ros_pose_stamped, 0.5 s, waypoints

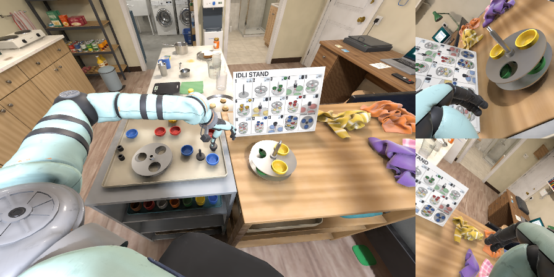R 393 -367 530, 0 0 -100, 100 0 0, 81, tips 13 -10 103, 18 89 104, 3 89 105. L 475 127 134, 0 0 -100, -73 68 -1, 72, tips 12 3 104, 20 -82 105, 5 -81 105. Base. Head 22 45. Camera 100 29 576, 61 26 -75, 37 -93 -2
right_pose: {position: {x: 0.3928, y: -0.3670, z: 0.5295}, orientation: {x: -0.707, y: -0.707, z: -0.001, w: 0.001}}
right_gripper: {position: 0.0806}
right_thumb: {thumb_x: 0.0126, thumb_y: -0.0103, thumb_z: 0.1033}
right_index: {index_x: 0.0178, index_y: 0.0890, index_z: 0.1043}
right_middle: {middle_x: 0.0034, middle_y: 0.0895, middle_z: 0.1053}
left_pose: {position: {x: 0.4749, y: 0.1271, z: 0.1340}, orientation: {x: -0.399, y: 0.917, z: -0.003, w: 0.001}}
left_gripper: {position: 0.0723}
left_thumb: {thumb_x: 0.0123, thumb_y: 0.0034, thumb_z: 0.1043}
left_index: {index_x: 0.0200, index_y: -0.0818, index_z: 0.1053}
left_middle: {middle_x: 0.0055, middle_y: -0.0812, middle_z: 0.1052}
base: {forward: 0.0000, left: 0.0000, turn_left: 0.000}
head: {pan: 0.378, tilt: 0.782}

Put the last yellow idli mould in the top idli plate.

right_pose: {position: {x: 0.3926, y: -0.3663, z: 0.5298}, orientation: {x: -0.707, y: -0.707, z: -0.001, w: 0.000}}
left_pose: {position: {x: 0.5481, y: 0.3123, z: 0.1151}, orientation: {x: -0.624, y: 0.781, z: -0.001, w: -0.002}}
left_gripper: {position: 0.0722}
left_thumb: {thumb_x: 0.0124, thumb_y: 0.0034, thumb_z: 0.1043}
left_index: {index_x: 0.0195, index_y: -0.0812, index_z: 0.1052}
left_middle: {middle_x: 0.0054, middle_y: -0.0814, middle_z: 0.1052}
base: {forward: 0.0001, left: 0.0001, turn_left: 0.000}
